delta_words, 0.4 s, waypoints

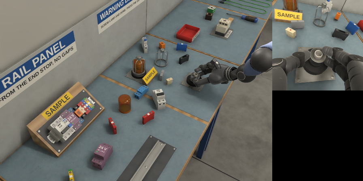R 296 853 969, -55 58 60, 64 -16 75, 29, tips 0 -28 176, 15 20 176, -15 27 177. Base. Camera 903, 0 70 71, 100 0 0

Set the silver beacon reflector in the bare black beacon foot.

R tipaway 0 open 10t500494500i500506500m500506500 B500500500
